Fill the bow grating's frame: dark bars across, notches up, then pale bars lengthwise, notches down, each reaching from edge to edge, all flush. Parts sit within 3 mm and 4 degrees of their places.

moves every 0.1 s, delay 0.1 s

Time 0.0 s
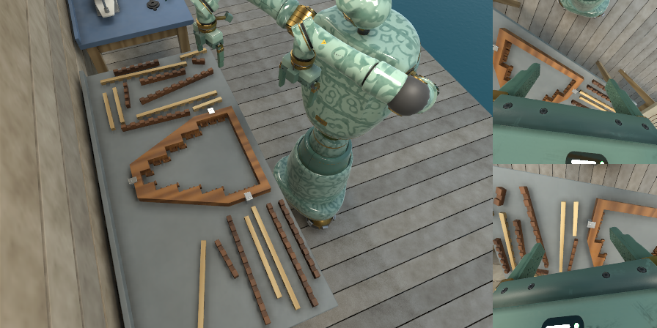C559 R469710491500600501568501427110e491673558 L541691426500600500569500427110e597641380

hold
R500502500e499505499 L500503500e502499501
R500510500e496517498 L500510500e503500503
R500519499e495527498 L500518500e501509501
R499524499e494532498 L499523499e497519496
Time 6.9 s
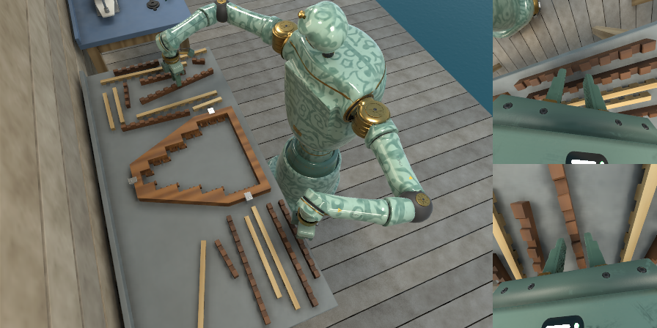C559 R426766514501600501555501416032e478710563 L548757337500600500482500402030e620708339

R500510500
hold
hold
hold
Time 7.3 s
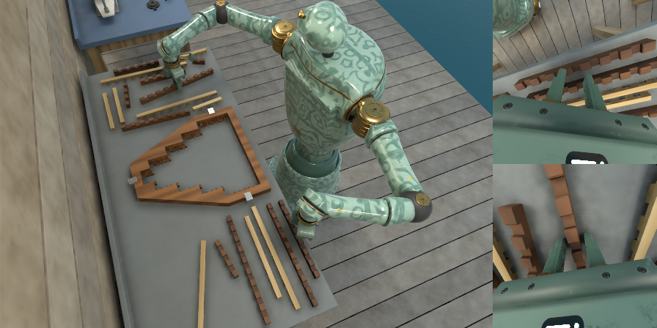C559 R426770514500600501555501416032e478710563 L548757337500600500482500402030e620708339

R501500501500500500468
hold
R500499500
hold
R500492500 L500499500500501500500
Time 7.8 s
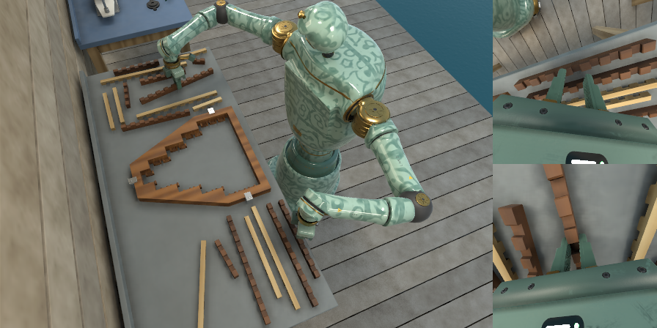C559 R426770514500600501555501416016e478710563 L548757337500600500482500402030e620708339

R501479500 L500499500500503500500
R503471496500498500500 L500500500500507500500
R507470489500495500500 L501500500500510500500
R513475477500491500500 L500500500500512500500
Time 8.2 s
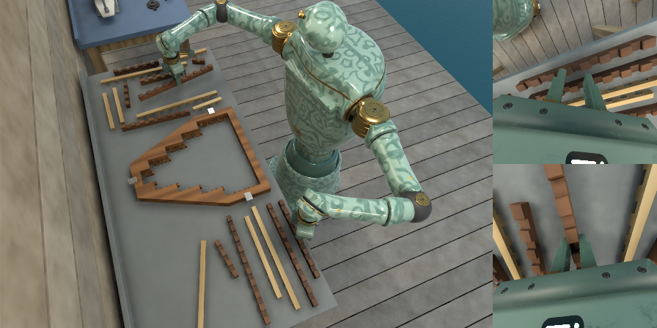C559 R427761513500600501556501417016e477708563 L548757337500600500474500403030e620708339

R519482464500486500500 L500500500500513500500
R523490457500482500500 L501500499500513500500
R525496455500481499500e487495477 L501500499500512500500
R525499455500481499500 L500500500500512500500
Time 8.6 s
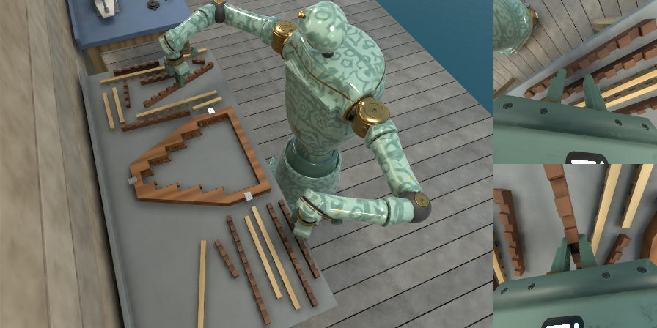C559 R435755496500600501574501433016e473706555 L548757337500600500456500410030e620709339

R524499456500481500500 L500500501500513500500
R524500456500481500500 L500500500500513500500
R524500455500482499500 L500500500500512501500
R524499455500482499500 L500500500500512501500
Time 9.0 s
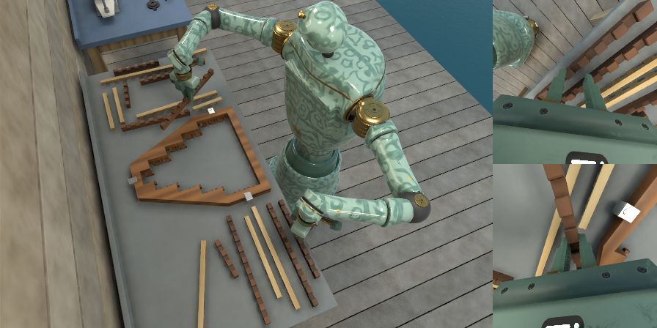C559 R445755476500600502590501457016e467705542 L547757337500600500439500420030e620709339

R524499456500481500500 L500500500500512500500
R524499456499481500500 L500499500500512500500
R524500455499482500500 L500499500500513500500
R524499455500482500500 L500500500500513500500
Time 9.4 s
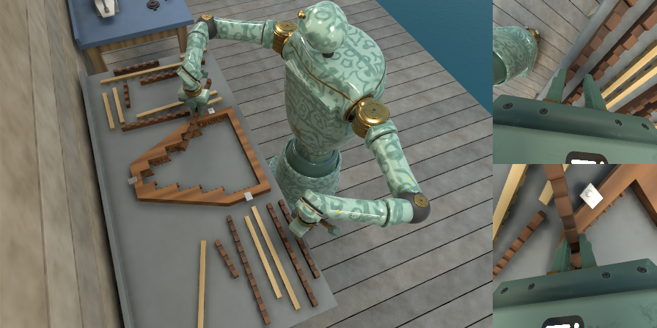C559 R456755456500600502599500484016e464705524 L547757337500600500425500433030e620709338

R524499456500481500500 L500500500500512500500
R524499456500481500500 L501500500500512500500
R524500455500482500500 L501500500500513500500
R523502457499483500500 L500502500500512500500
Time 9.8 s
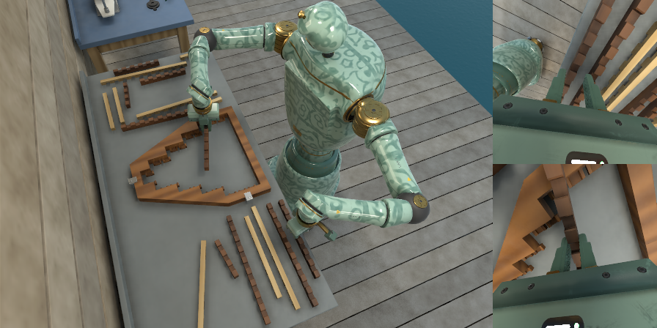C559 R466755436500600503599500513016e465706503 L547757336500600500414500449030e620710338

R520506463499484500500 L500506500500510500500
R515509472499488501500 L500508501500508500500
R510512481499492501500 L500509501500505500500
R505510490499496500500 L500507500500503500500
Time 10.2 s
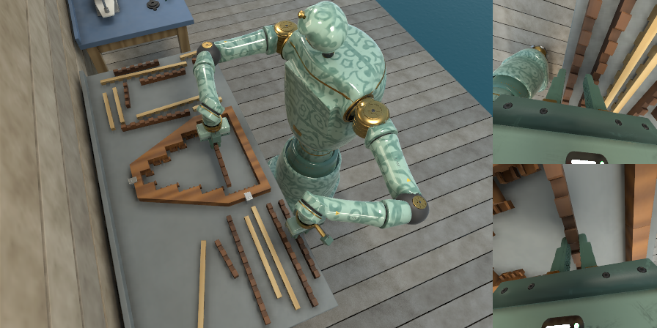C559 R474758420499600503594500534016e469709490 L547760336500600500407500462030e619711339

hold
R500500501500500500500 L500500501
R500499501
hold
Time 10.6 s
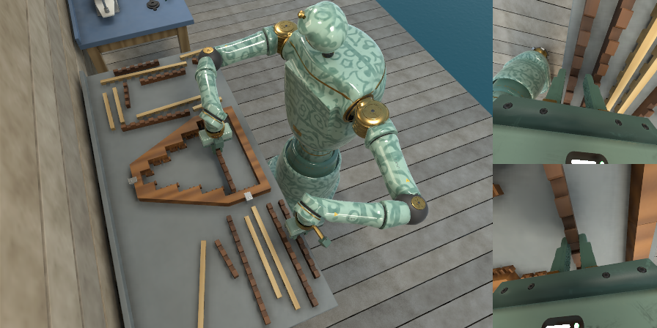C559 R475761419499600503593500537016e469710489 L547762336500600500407500464030e619712339

hold
R499498500 L500501500
R498498500 L500503500
R499500500500500501500 L500506500499499501500
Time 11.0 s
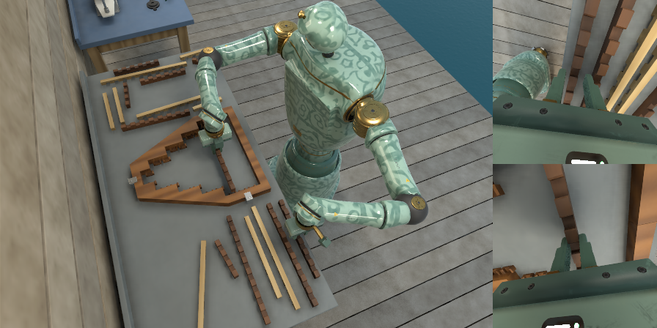C559 R474760419499600503593500536016e469710489 L547763336500600500407500464030e619712339

R500503500 L500509500
R500504500 L500509501
R500504500 L500509501
R501503499 L500509501
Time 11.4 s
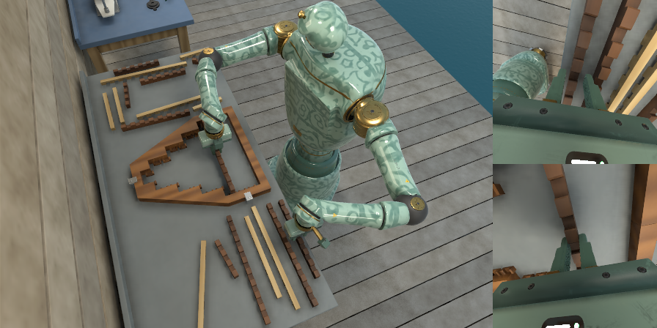C559 R474762418498600503593501536016e469711489 L547767336499600500407499463030e620713339

R502501498e502506495 L501509500
R502501498e501506498 L501508500
R501503499498500499500e499505503 L501507500
R501506500
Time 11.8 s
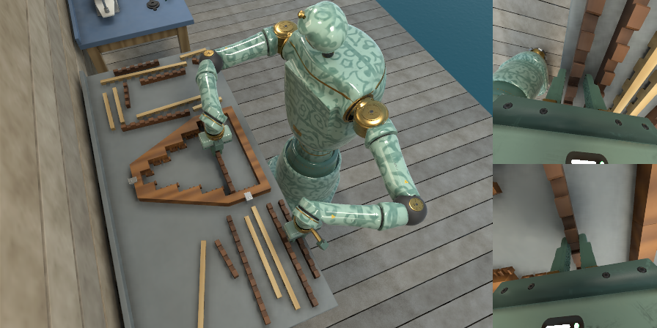C559 R474763418499600501593500536016e469714489 L547771336499600500407499463030e620714339

R500507501
R500508501
R500509501
R500509501
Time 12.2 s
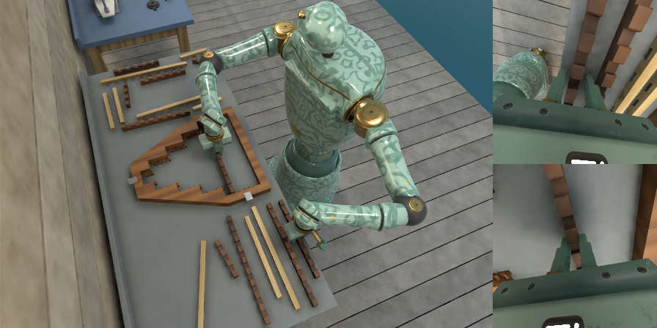C559 R474767418499600501593500536016e469716489 L547771336499600500407499463030e620714339

R500508501
hold
hold
R500500500499500500516 L500500501500500500470
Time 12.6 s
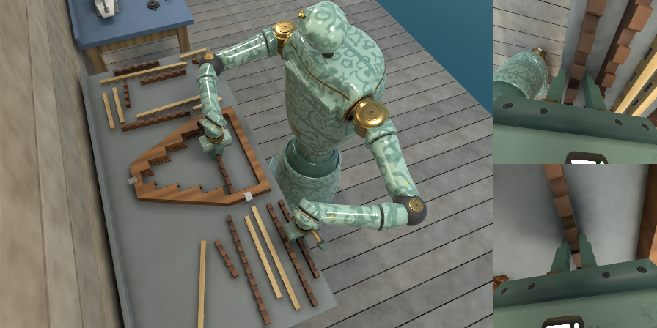C559 R474769418499600501593500536016e470718490 L547771336499600500407499463030e620714339

hold
R500500500500500500500
hold
R501497500 L500497500
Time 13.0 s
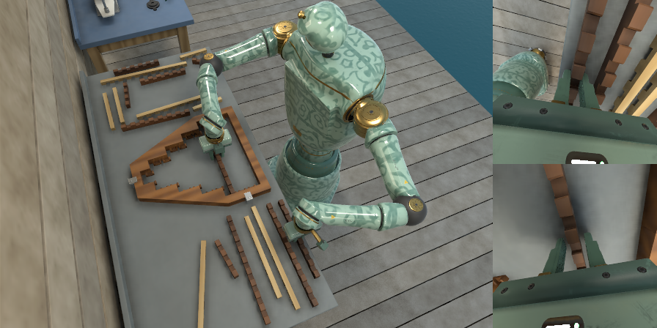C559 R474769418499600501593500536032e470718490 L547771336499600500407499463016e620714339

R501486501 L500486500
R500474502 L500474501
R496471508500503500500 L496469506
R491474517500507500500 L489471512
